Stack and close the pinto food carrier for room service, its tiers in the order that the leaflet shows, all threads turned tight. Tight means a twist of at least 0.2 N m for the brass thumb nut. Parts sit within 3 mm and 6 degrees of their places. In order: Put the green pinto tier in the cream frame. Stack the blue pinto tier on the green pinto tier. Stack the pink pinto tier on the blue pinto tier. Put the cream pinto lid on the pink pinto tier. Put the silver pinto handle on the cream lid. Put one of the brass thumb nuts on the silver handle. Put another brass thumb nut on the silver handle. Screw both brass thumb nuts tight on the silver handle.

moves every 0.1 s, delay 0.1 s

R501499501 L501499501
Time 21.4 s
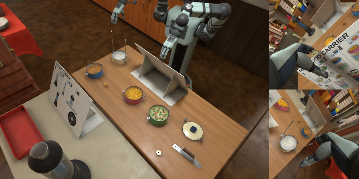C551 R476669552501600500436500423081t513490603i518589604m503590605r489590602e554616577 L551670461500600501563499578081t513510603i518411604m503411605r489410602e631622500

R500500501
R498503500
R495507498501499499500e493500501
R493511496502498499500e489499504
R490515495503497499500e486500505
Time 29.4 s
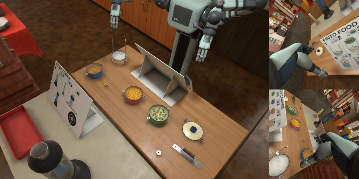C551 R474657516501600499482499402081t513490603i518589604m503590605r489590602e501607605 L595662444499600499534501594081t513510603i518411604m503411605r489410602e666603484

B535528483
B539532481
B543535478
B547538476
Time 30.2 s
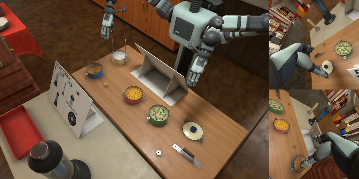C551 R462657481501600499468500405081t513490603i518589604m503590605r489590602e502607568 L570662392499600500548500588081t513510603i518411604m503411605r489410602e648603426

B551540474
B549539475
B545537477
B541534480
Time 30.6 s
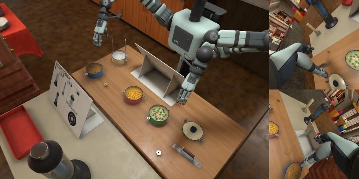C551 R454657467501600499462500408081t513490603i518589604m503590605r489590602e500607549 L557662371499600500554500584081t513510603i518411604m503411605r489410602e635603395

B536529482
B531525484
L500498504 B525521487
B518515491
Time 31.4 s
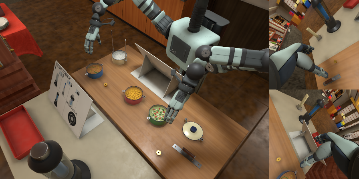C551 R447656455500600499456499410081t513490603i518589604m503590605r489590602e498607534 L544662353499600500559501581081t513510603i518411604m503411605r489410602e624603372

hold
hold
hold
hold
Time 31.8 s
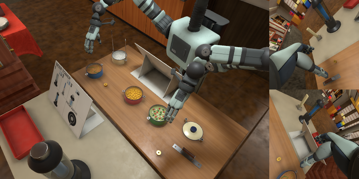C551 R447657455501600499456500410081t513490603i518589604m503590605r489590602e498607534 L543662353499600500559500581081t513510603i518411604m503411605r489410602e623603372

hold
hold
hold
R498502506500498500500
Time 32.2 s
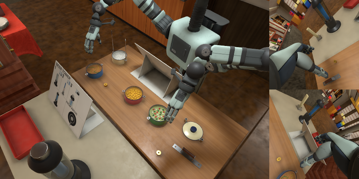C551 R447657455501600499457499410081t513490603i518589604m503590605r489590602e498607534 L544662353499600500559500581081t513510603i518411604m503411605r489410602e623603372

R495505514500496500500
R490508525500494500500
R486511535500492500500
R484514542500490500500
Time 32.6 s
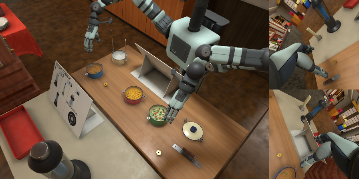C551 R443660465501600499465500406081t513490603i518589604m503590605r489590602e497610540 L543662353499600500559500581081t513510603i518411604m503411605r489410602e623603372

R483515543500489501500
R483515542500489501500
R483515542501489500500
R483515542501489500500
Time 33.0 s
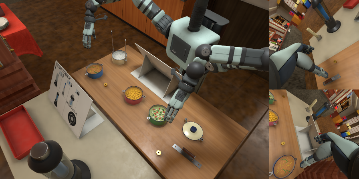C551 R435667484501600499481499402081t513490603i518589604m503590605r489590602e497615545 L543662353499600500559500581081t513510603i518411604m503411605r489410602e623603372

R484515540500490500500
R487513535500491500500
R489510529501492500500
R493506520501495500500
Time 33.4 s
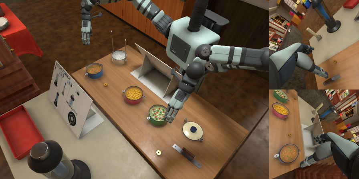C551 R429673500501600499495499400081t513490603i518589604m503590605r489590602e495617544 L543662353499600500559500581081t513510603i518411604m503411605r489410602e623603372

R497503511500497501500
R500501505
hold
hold
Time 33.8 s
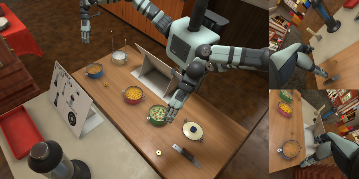C551 R427674503500600499498499400081t513490603i518589604m503590605r489590602e494618543 L543662353499600500559500581081t513510603i518411604m503411605r489410602e623603372

R501499500
L501499500
R501494500e497497496 L501495500e498495500
R502486500e497489497 L502487500e498487500
R502479500e499481497 L502479500e499480500
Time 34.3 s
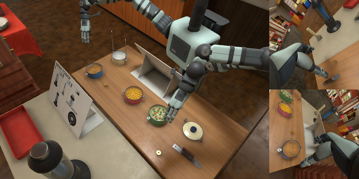C551 R427672503500600499498500400081t513490603i518589604m503590605r489590602e494616543 L543660353500600500559500581081t513510603i518411604m503411605r489410602e623601373

R502475500e499478497 L502475500e499478501
R502474500e499477496 L501475500e498478501
R502477500e499479497 L501478500e498479500
R501482500e498481498 L501483500e498481499
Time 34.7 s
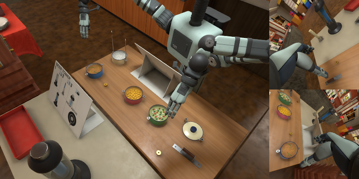C551 R427662503500600500498500400081t513490603i518589604m503590605r489590602e494606543 L543650353499600500559500581081t513510603i518411604m503411605r489410602e623591373

R501491500e498488499 L501490500e498487498
hold
R502499500500500500500
hold
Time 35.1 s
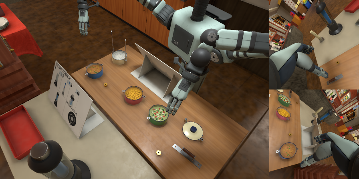C551 R427659503500600500498500400081t513490603i518589604m503590605r489590602e494603543 L543646353499600500559500581081t513510603i518411604m503411605r489410602e623588372

hold
L500502503499503501500t500499500i500501500m500501500r500501500
L497506506498506501500t500496501i500504501m500504500r500504500
L493512510498511502500t500493501i500507501m500508500r500508500
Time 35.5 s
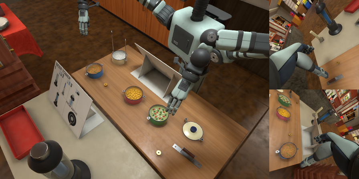C551 R427658503500600500498500400081t513490603i518589604m503590605r489590602e494603543 L543647354499600499561502579081t513509604i518412605m503411605r489411602e624588372

L490516513497515503500t500491501i500509501m500510500r500510500e503516486
R501499500 L489518514496517505500t500490500i500510500m500511500r500510500e503522483
L489518515496518505500t500489500i500510500m500511500r500510500e504522485
L489518515496518505500t500489500i500510500m500511500r500511500
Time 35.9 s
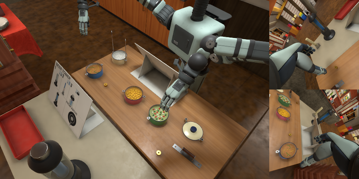C551 R427658503500600500498500400081t513490603i518589604m503590605r489590602e494603543 L538654359493600495577509563062t513498605i518424605m503423605r490423602e625596366

L488519515497518505500t500489500i500511500m500511500r500511500
L488518515498518506500t500489500i500511500m500511500r500511500
L488518515498518506500i500503500m500502500r500505500
L489518515498518506500t500502500i500501500m500501500r500501500
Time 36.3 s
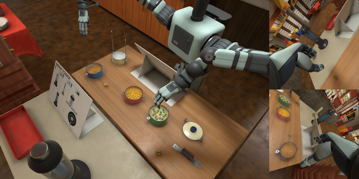C551 R427658503500600500498500400081t513490603i518589604m503590605r489590602e494603543 L531662366483598493590518539036t513485605i518437606m503437605r490436602e627605361

L489518514498518506500t500501500i500502500m500502500r500502500
L489518514499518506500t500500499i500501500m500501500
L489518514500518506500t501486497i500508498m500503499
L490518514500518506500t500499500i500502500m500501500
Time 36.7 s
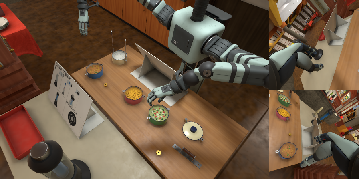C551 R427658503500600500498500400081t513490603i518589604m503590605r489590602e494603543 L526671373474596497596526513034t513484604i518438606m503438605r490438602e627614358

L491520514500518507500t500499500i500502500m500501500
L496522512500518507500t499503501i500498500
L503524511500518506500i500499500
L511527510501518506500
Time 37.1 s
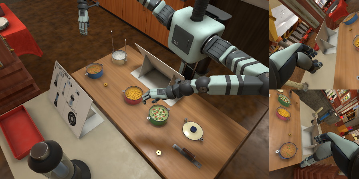C551 R427658503500600500498500400081t513490603i518589604m503590605r489590602e494603543 L522681379466594506593535486029t513482604i518441605m503439605r490439602e627623355

L518531509502518506500
L526535507502518506500
L533537505502517506500
L537537504502516505500
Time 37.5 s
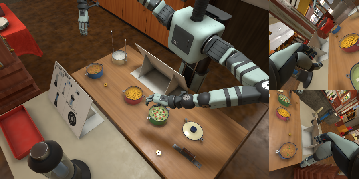C551 R427658503500600500498500400081t513490603i518589604m503590605r489590602e494603543 L531695383461590518582543463030t512482604i518440605m503439605r490439602e633632355

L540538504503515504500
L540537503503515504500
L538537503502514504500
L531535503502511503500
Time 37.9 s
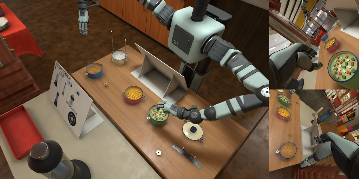C551 R427658503500600500498500400081t513490603i518589604m503590605r489590602e494603543 L548712384460586531568550447030t512482604i518440605m503439605r490439602e635638356

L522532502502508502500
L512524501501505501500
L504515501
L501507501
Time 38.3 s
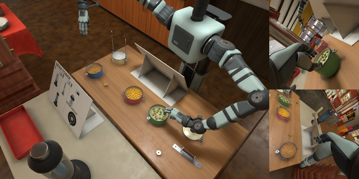C551 R427658503500600500498500400081t513490603i518589604m503590605r489590602e494603543 L556725385462584537561554442030t512482604i518440605m503439605r490439602e629641354

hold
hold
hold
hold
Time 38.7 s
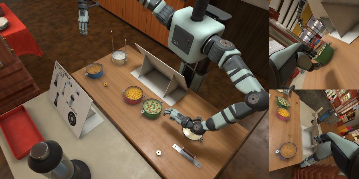C551 R427658503500600500498500400081t513490603i518589604m503590605r489590602e494603543 L556726385462585537561553442030t512482604i518440605m503439605r490439602e629641354

hold
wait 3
L501491501
L499483504500499500500
L492484518500494499500
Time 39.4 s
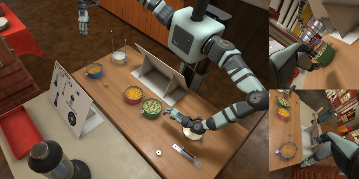C551 R427658503500600500498500400081t513490603i518589604m503590605r489590602e494603543 L556722386461585537562553442030t512482604i518440605m503439605r490439602e631640355

L484489532500489499500
L483501533500489500500
L485511527500491500500
L492514515500494500500
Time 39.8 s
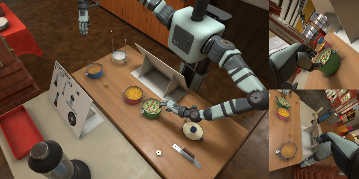C551 R427658503500600500498500400081t513490603i518589604m503590605r489590602e494603543 L549722399457585530570552452030t512482604i518440605m504439605r490439602e627642354

L498512505
L501507500
L502502500
hold
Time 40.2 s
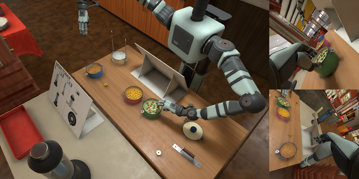C551 R427658503500600500498500400081t513490603i518589604m503590605r489590602e494603543 L548726400456585529571552453030t512482604i518440605m504439605r490439602e624644354

hold
L501504500t500499500i500501500m500501500r500502500
L502509500501501500500t500496500i500504500m500505500r500505500
L502514500i500504500r500505500
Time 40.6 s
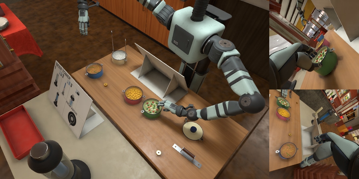C551 R427658503500600500498500400081t513490603i518589604m503590605r489590602e494603543 L548728400457585530571553453027t513480604i518441605m504440605r490441602e623646354

L501517500500501501500t500496500i500505500m500505500r500505500
L501514500t500497500i500505500m500505500r500505500
L501508500t500497500i500505500m500505500r500505500
L501503500t500497500i500505500m500505500r500505500
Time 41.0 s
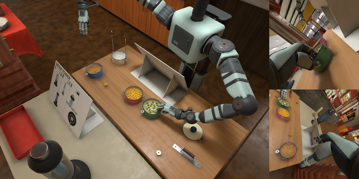C551 R427658503500600500498500400081t513490603i518589604m503590605r489590602e494603543 L548734400456585531570553453017t513476604i518447605m504447605r490447602e618650354

L501501500t500496500i500505500m500505500r500505500
Lt500496500i500505500m500505500r500505500
Lt500496500i500501500m500505500r500505500
Lt500496500m500505500r500505500
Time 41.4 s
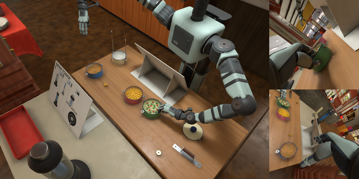C551 R427658503500600500498500400081t513490603i518589604m503590605r489590602e494603543 L548734400456585530570553453007t513472604i518451606m504453605r490453603e618650354

Lt500496500m500505500r500503500
Lt500496500m500502500r500500499
Lt500495499i500504499m500502499r500503499
Lt502483493i499511496m500505497r501504498
L501500500t503474486i499517492m501509494r501506498
Lt503472484i499517492m501510494r501506497
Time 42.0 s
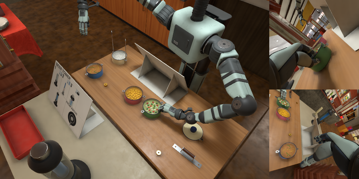C551 R427658503500600500498500400081t513490603i518589604m503590605r489590602e494603543 L548734400456585530570553453000t514466603i517453605m504456605r490455603e618650354

Lt502474486i499517492m501510495
Lt503475486r501506497
Lt501475486
Lt499474486i496517492
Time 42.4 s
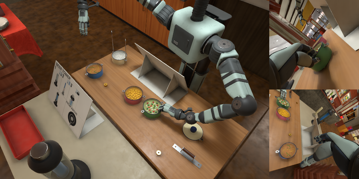C551 R427658503500600500498500400081t513490603i518589604m503590605r489590602e494603543 L548734399457585530570553453000t516466603i520454605m507457604r490455602e618650354

Lt497474486
Lt496474486
Lt496473485
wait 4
Lt499492497i498505498m497501499r500502499
Lt500481492i498511496m497504498r500503499
Lt502472485i498517492m498507496r500505498
hold
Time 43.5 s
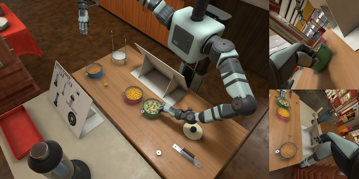C551 R427658503500600500498500400081t513490603i518589604m503590605r489590602e494603543 L548734400457585530570553453000t515466603i518453605m504456605r489455603e618650354

Lm500508495
Lm500509495r501506497
Lt502474486
Lt501474486i501518492r501505498
